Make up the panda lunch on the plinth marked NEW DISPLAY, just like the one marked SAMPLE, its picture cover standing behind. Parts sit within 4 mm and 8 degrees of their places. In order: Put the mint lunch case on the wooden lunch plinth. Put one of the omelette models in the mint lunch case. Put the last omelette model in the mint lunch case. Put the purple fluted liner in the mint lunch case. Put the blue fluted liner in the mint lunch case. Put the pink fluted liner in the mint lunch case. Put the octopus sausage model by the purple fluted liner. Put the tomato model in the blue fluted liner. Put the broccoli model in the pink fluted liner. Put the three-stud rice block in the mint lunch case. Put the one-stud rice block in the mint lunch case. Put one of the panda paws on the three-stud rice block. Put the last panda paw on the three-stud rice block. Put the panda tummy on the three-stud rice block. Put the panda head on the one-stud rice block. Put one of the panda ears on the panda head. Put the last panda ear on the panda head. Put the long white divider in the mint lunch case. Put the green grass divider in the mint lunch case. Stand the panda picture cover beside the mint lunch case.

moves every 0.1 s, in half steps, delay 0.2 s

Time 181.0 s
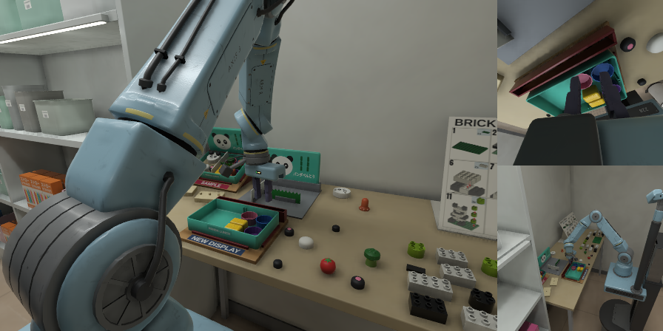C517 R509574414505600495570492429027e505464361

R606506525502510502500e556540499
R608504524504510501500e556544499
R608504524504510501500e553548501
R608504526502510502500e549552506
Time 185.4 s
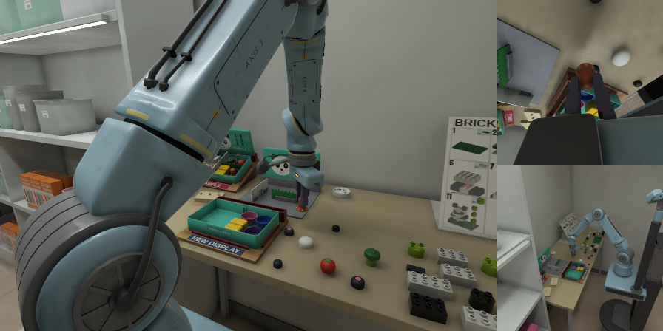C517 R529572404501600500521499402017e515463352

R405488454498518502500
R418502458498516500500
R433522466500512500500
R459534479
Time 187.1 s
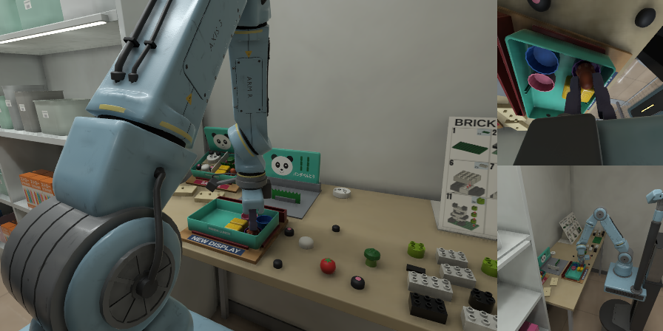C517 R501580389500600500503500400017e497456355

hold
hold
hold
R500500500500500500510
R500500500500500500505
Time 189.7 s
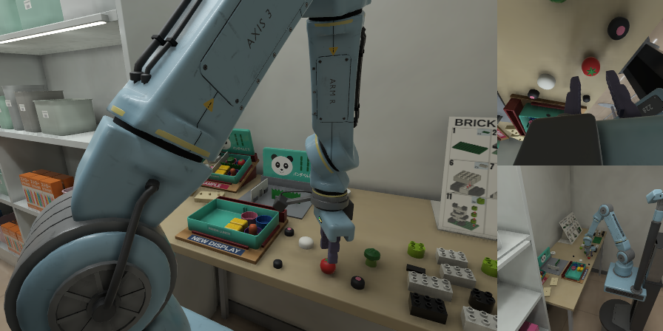C517 R537581366500600500503500400035e519457336

R500514500
R500526500
R500528498
R499520496
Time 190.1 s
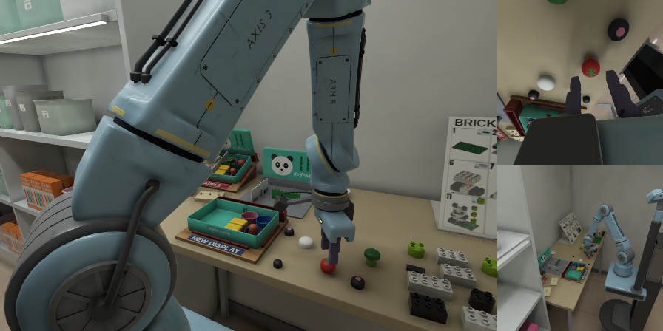C517 R537582366500600500503500400035e520458337

R499510496
R500506498
hold
hold
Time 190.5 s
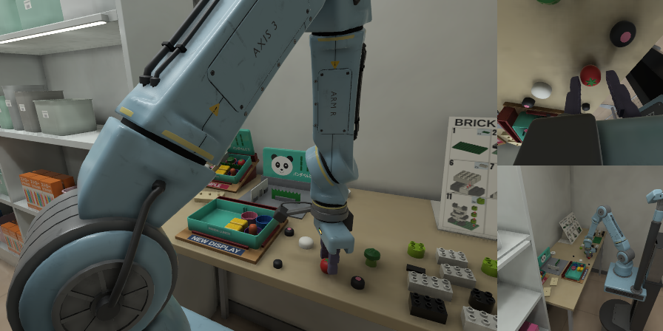C517 R537587365500600500503500400035e521460339

R500498502498500500485
hold
R500500500
hold
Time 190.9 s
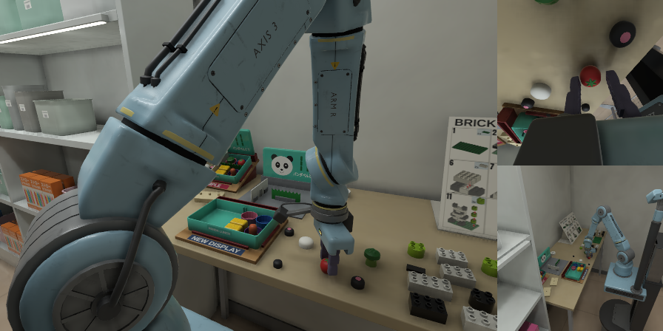C517 R537587365500600499503499400035e521461340

hold
hold
R500498502500500500490
R497488506500502500500
R490474513500506500500
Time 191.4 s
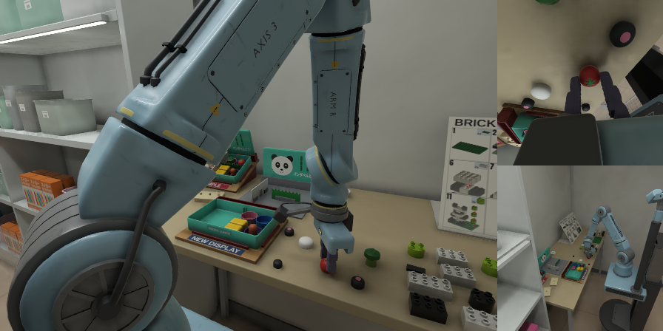C517 R537587365500600499503499400028e521461340

R474466536500514500500
R461464557500522502500e463484513
R451466571500526502500e458486521
R447466577502530500500e453488530
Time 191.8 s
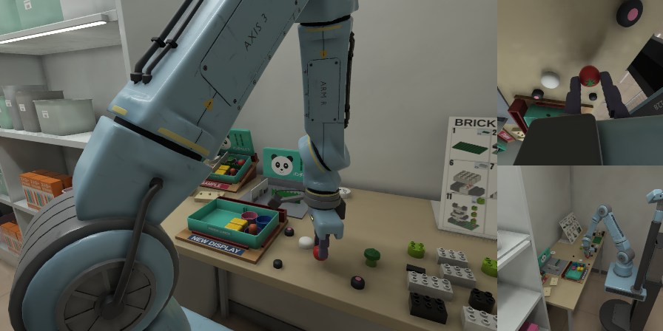C517 R534581371500600499496499400027e517458340

R443468578500530500500e452490534
R445470578500530500500e454494532
R445472578500530500500
R449478573500528500500
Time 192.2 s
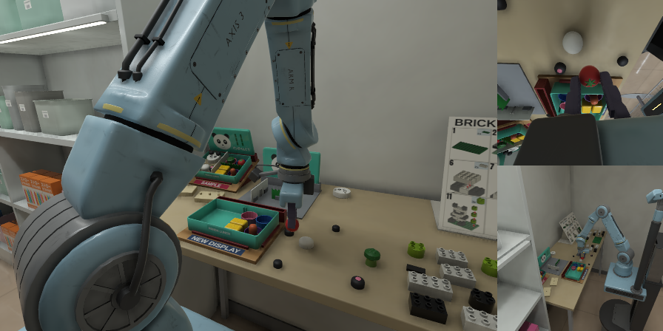C517 R522574387500600499474499403027e507455346

R456498564500524500500
R466520549502518500500
R481532529502510500500
R495532509
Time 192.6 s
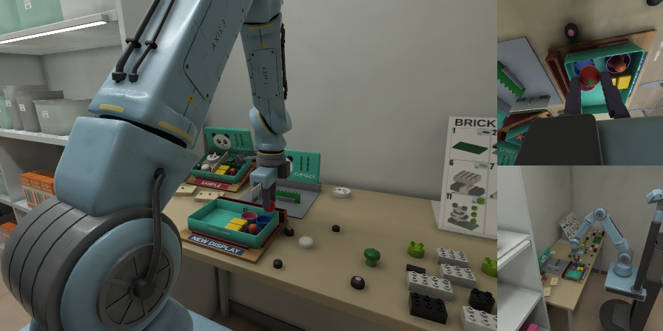C517 R512572402500600499455499411027e499456354

R500520500
hold
hold
hold
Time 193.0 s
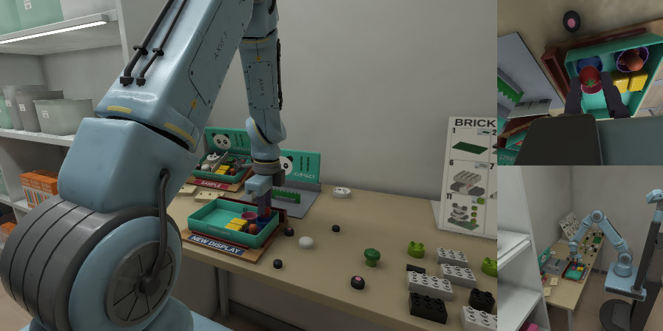C517 R511577405500600500453500412027e498459360

R500510500
R500520500
R500526500
R500526500
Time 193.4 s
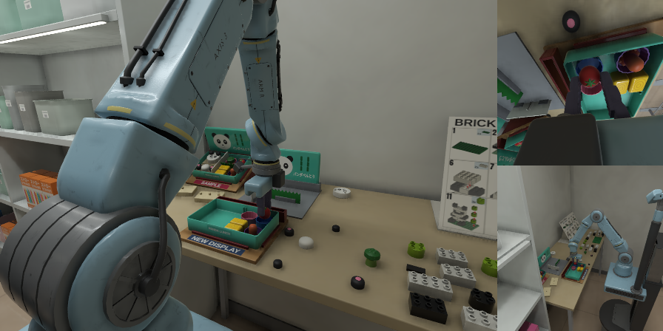C517 R511579404500600500453500412027e498460360

R500516500
hold
hold
hold
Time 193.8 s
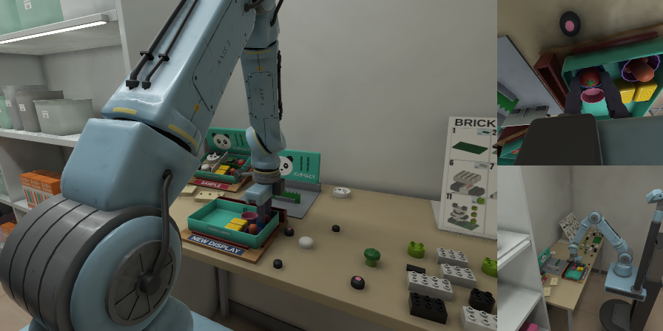C517 R511583404500600500453500412027e499463363

R500500500500500500510
R500500500500500500504
hold
hold
hold
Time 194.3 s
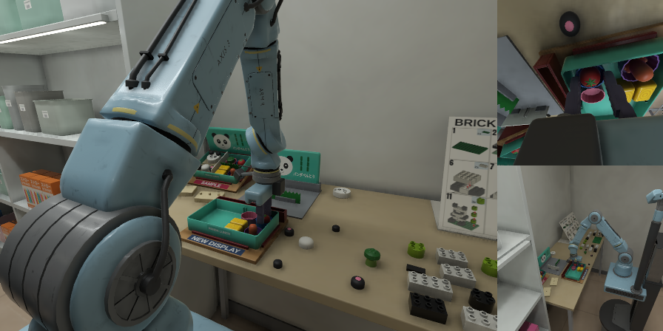C517 R511583404500600500453500412036e499463363

R500496502
R502492502
R504476499
R509464495
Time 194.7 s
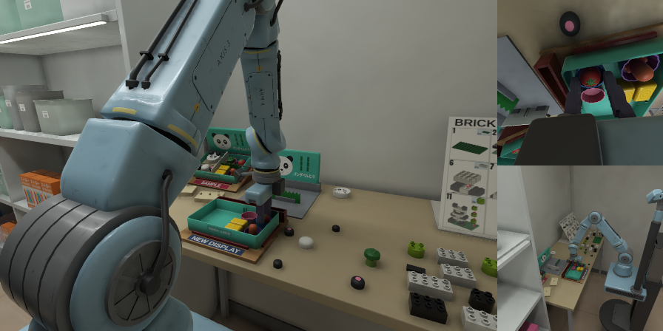C517 R511583405500600500453500412032e499463363

R535466477500492500500
R565480457500482500507
R584492445500476500500
R591500440500472500500e566502449
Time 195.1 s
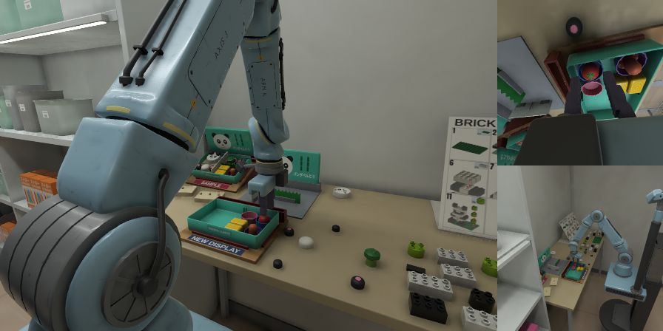C517 R514576403500600500455500411032e500459358

R595506439500470500500
R597506439500472500500
R593506440500472500500
R591506440500472500500
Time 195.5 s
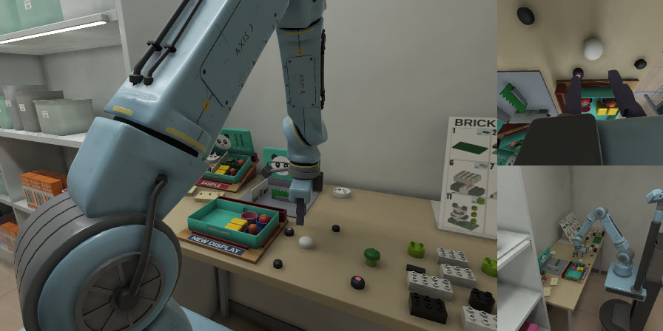C517 R533576390500600500474500403039e513459347

R589510442500474500500
R578512450500476500500
R554516465500484500500
R533518478498490498500
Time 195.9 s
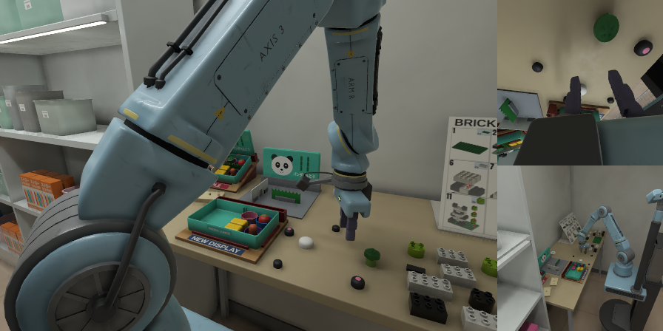C517 R553577377499600500494500400039e525462337

R515512490
R504504498500500500500
hold
hold
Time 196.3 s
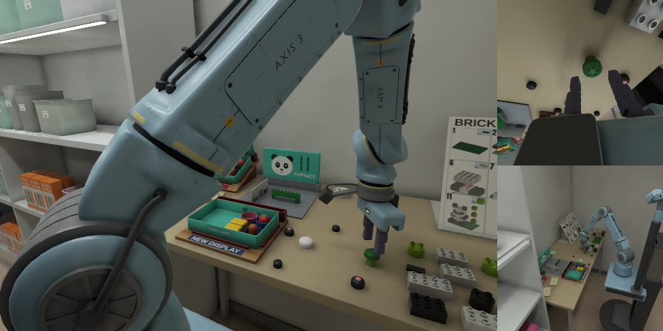C517 R561581372500600499503499400039e530465334

R500514500
R500528498
R500530498
R499522496
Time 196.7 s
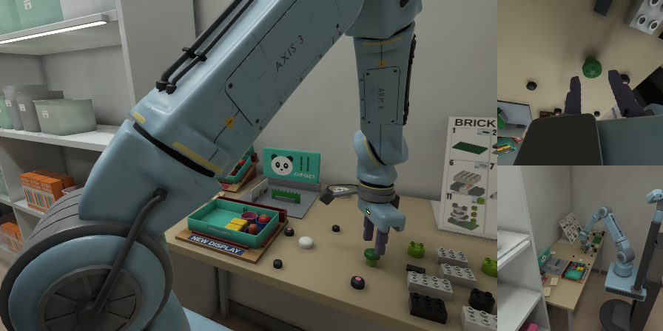C517 R561582371500600499503499400039e531466334

R500512498
hold
R500502500
R500500500500500500485
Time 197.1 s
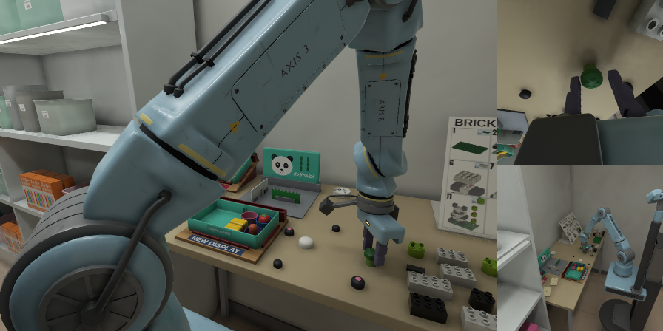C517 R561587371499600499503499400039e533468335

R500500500
hold
hold
R500498500
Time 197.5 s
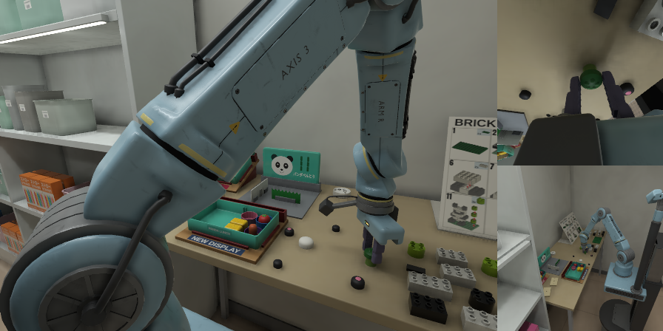C517 R561587371499600499503499400029e533468336

R492486503500498500493e495492493
R481474510500498500504e485482494
R457470526500496500500e469476508
R433474543500492500500e459474523
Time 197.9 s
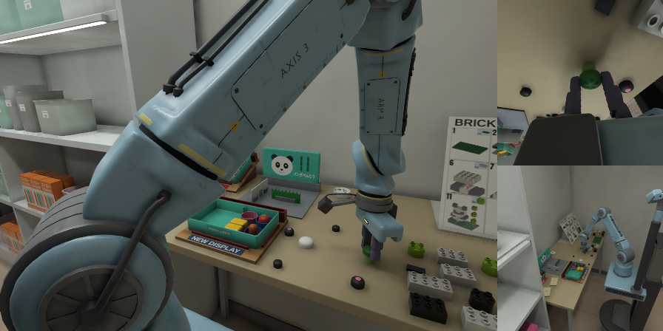C517 R560585371499600499504499400029e533468335

R416476551500490500500e451474530
R414476553500490500500e451478530
R410476556500488500500
R412478554500488500500
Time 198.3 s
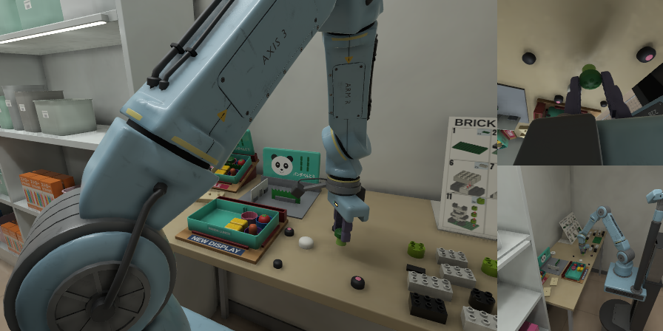C517 R546579381500600500509500400029e524462339

R414478553500490500500
R414478553500490500500
R410476554500490500500
R410478554500490502500
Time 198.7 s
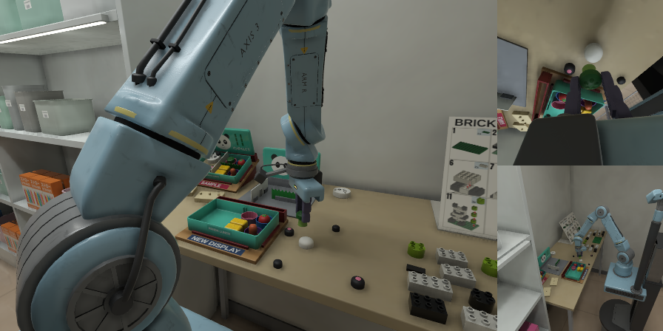C517 R527574392500600499517499402029e513458346

R412482554500490502500e463496525
R420488551500490500500e467502528
R429504545500490500500e472510536
R440524536500492500500e479518541
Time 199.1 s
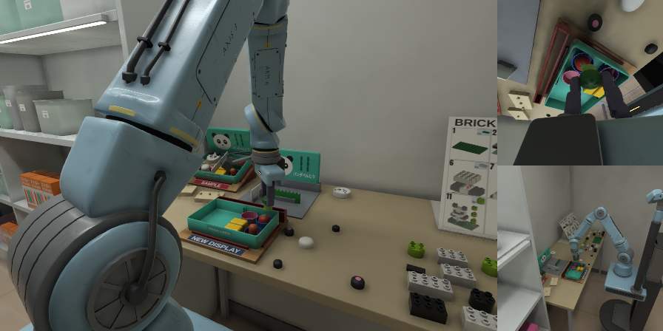C517 R508570404500600499525499403029e503456352

R470536520
R491534507
R500520500
R500508498
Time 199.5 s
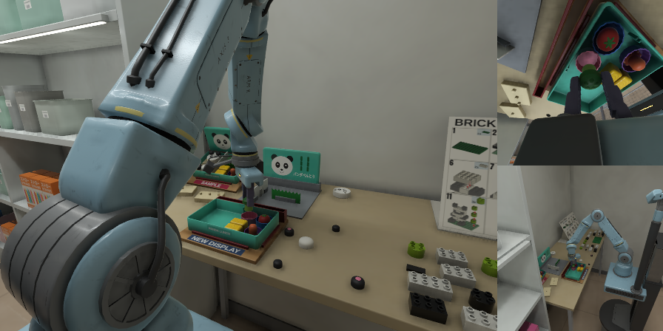C517 R498575410500600499529499404029e499460360

hold
hold
R502510500
R502520500
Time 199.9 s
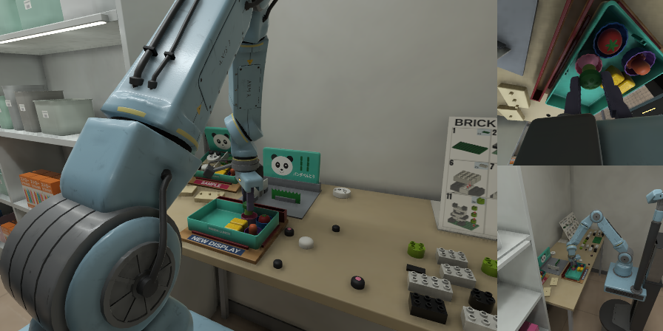C517 R498577410500600499529499404029e499461361

R500528500
R498528500
R500516500
hold
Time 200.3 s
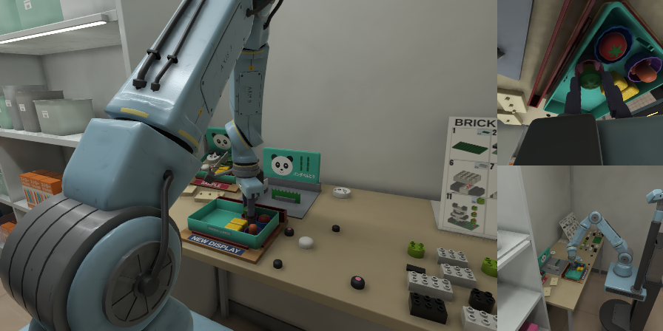C517 R498581410500600499529499404029e499463364

R500500500
hold
R500500500500500500510
R500500500500500500506
hold
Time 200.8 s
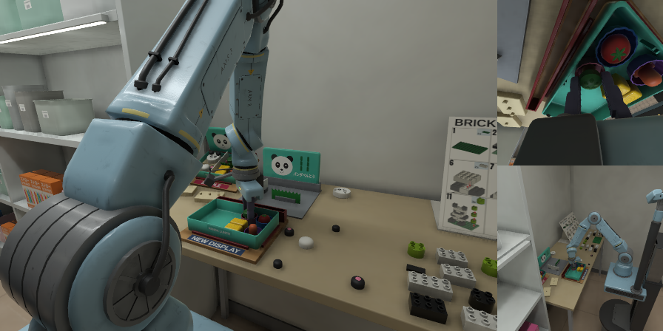C517 R498583410500600499529499404029e499464365

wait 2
R500498502
R500492502
R500476502
R497462504
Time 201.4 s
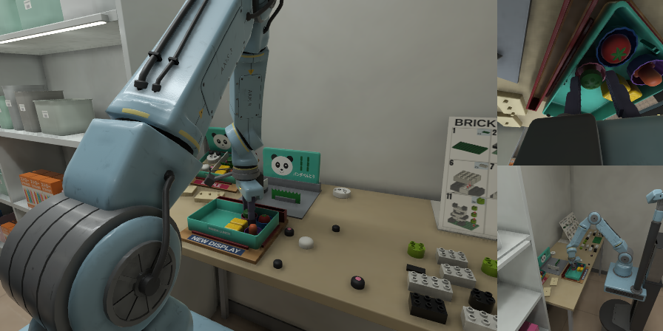C517 R498582410500600499529499404035e499464365

R483460522500494500500
R465468545500486500481
R450486567500476500500
R440504578500470500500
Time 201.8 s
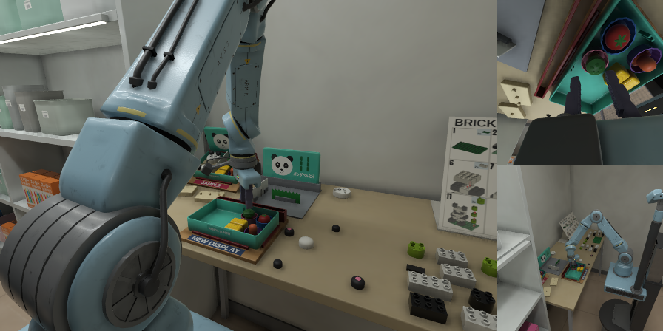C517 R495575414500600499532499405035e498461362

R436514585500468500500e483546557
R436516585500468500500e483550557
R436516585502468500500e477554557
R438516583502470500500
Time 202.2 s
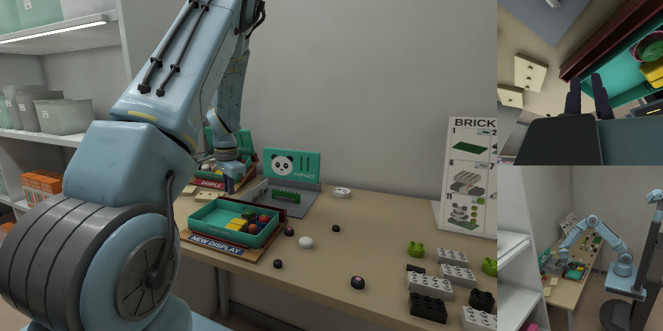C517 R483575431500600499552499415016e494467371

R440518578500470500500
R448520567500474500500
R464522547502482500500
R480520529502490500500
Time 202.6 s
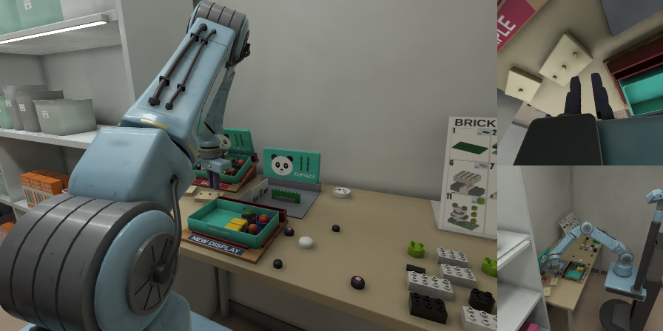C517 R470579449501600499570499429016e488480384

R492514513
hold
hold
hold
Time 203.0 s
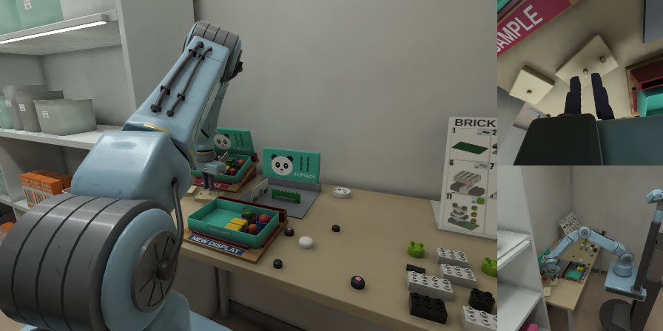C517 R466583454501600500575499433016e484487389

hold
R502508500
R502518498
R504520498
R504514498
hold
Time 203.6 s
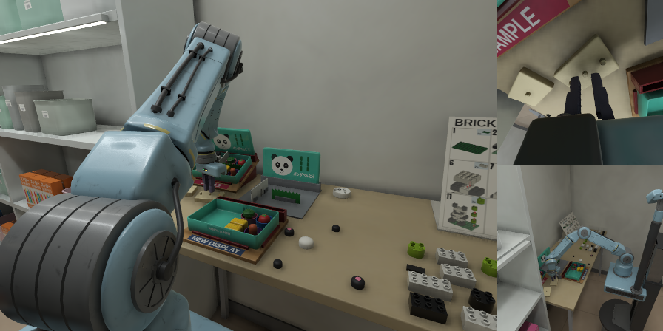C517 R466585454501600500574499433016e484488389

R500504498
R500502500500500502484
hold
hold
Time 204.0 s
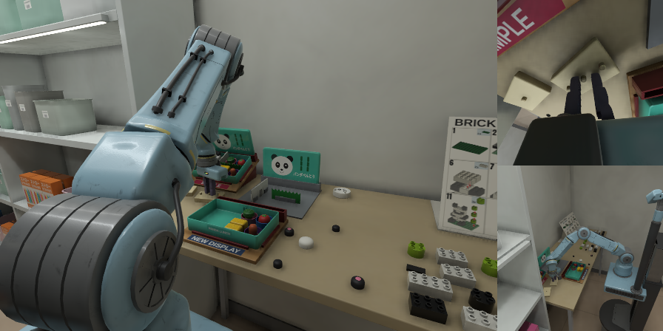C517 R467587454501600500574499433016e485488390

hold
hold
hold
R500496500
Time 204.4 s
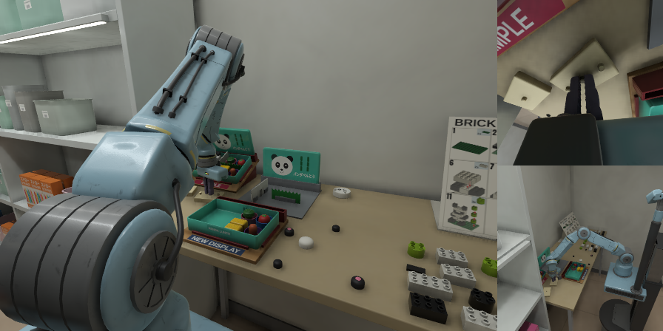C517 R467587454500600500574500433007e485489390

R500480500
R500458498
R501432490
R503422477498502500500
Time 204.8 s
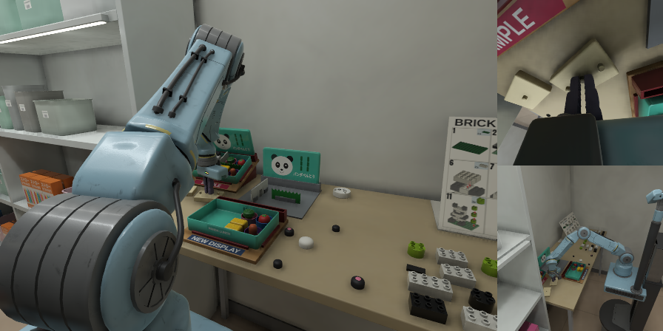C517 R467585454500600500574500433006e485488389

R509440444498508500500
R513470412500514500500e517432441
R517490395500518500500e518434437
R516498389500518500500e510438440
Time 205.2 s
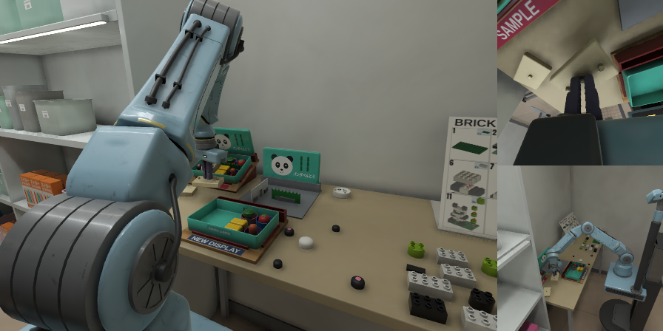C517 R468571448500600500573500431006e485476382

R518504389498518500500e505444441
R518506393498518500500e501452445
R516508401498516500500e500460450
R513508410500516500500e497468458
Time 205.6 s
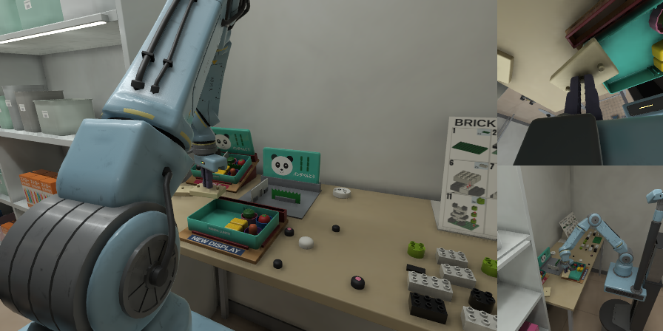C517 R471570424500600500563500422006e488462368

R510514434500512498500e497482474
R507518461e497494492
R504512485498502500500e500500502
R501502496
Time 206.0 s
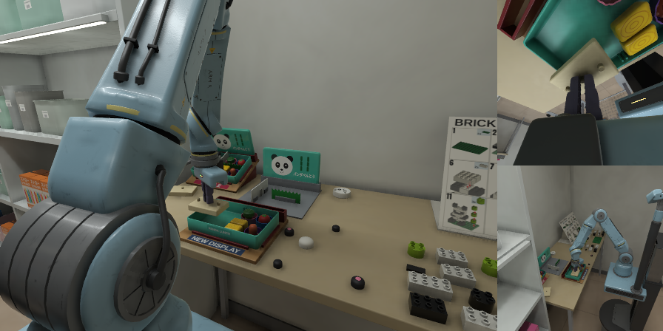C517 R474572405500600500554500416006e487456359

R500500500
hold
hold
R500508502502500500500
R500516502502500498500
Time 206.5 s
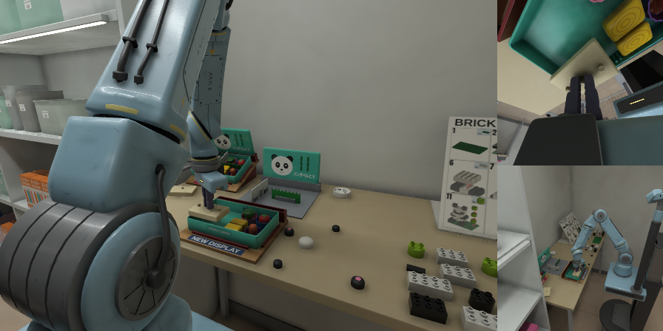C517 R474574403500600499553499415006e487456360

R500526500
R500534500
R500534500500502500500
R500528500
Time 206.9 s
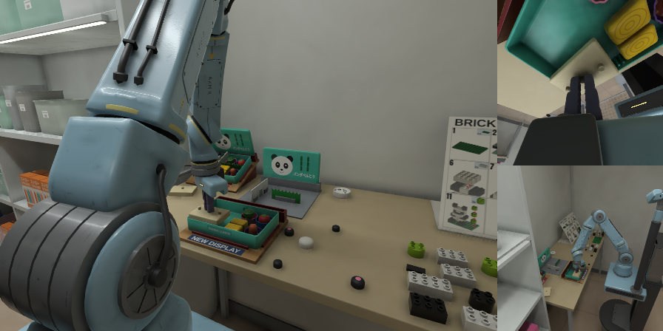C517 R474577403501600500553500415006e486457362

R500516500
R500506500
hold
hold
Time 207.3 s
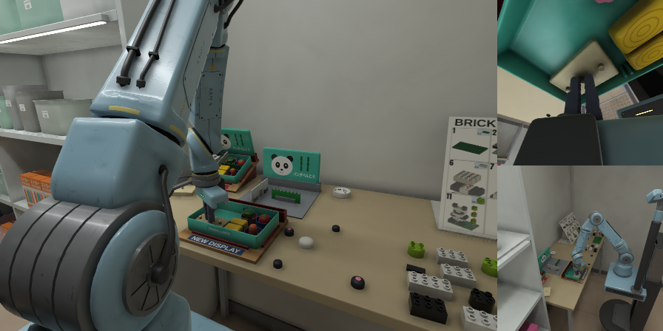C517 R474583403501600500552499415006e485460366

R500502500500500500510
R500502500500500500506
hold
hold
R500498500
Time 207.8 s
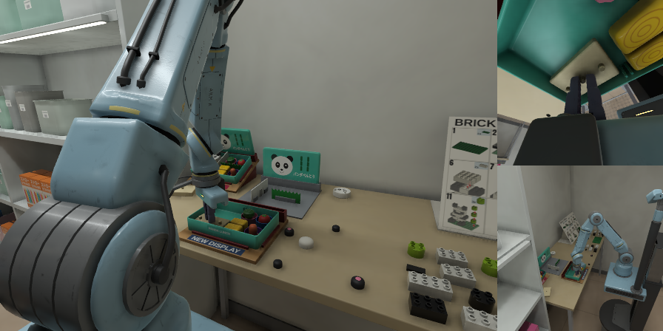C517 R474583403501600500552500415012e485461367

R498496502
R498486502
R498472502
R492466515500496500500
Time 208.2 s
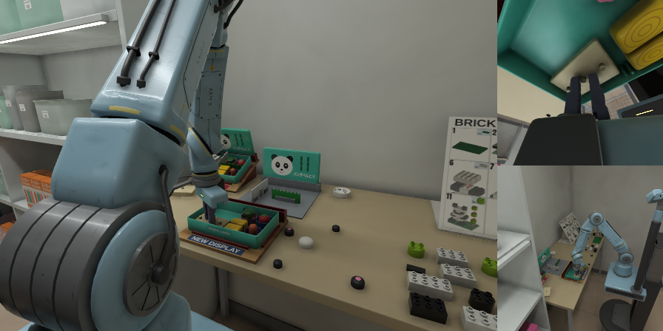C517 R474583403501600500552500415013e485460367

R477472541500490500500
R464482567500482500503
R458494580500478500500
R453504587500474500500
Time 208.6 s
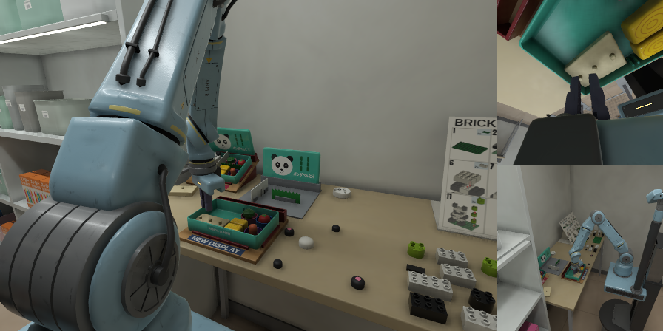C517 R471577409501600500556499417013e485458364

R453506587500474500500e493550553
R451506589500474500500
R453506591500474500500
R451508589500472502500
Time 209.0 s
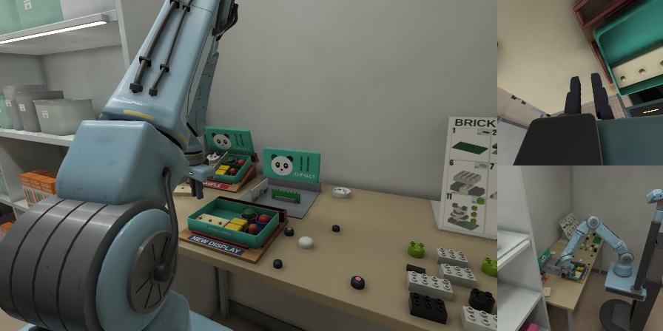C517 R461577428501600500571499430016e483467374

R453508589500474502500
R455508586502474500500
R451506587502474500500
R454508583500476500500
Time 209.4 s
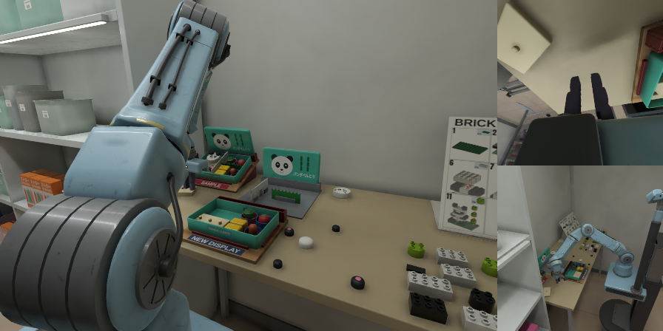C517 R451578447501600500583499445016e479479385

R461512576500478500500
R469514558502482500500
R479518539502490500500
R490514519500496500500
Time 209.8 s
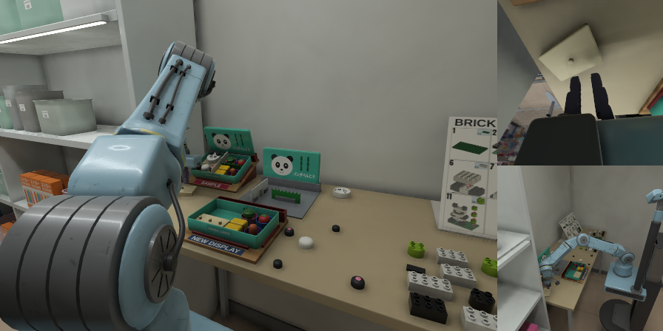C517 R442580465501600499592499461016e470494395

R497508508
hold
hold
hold
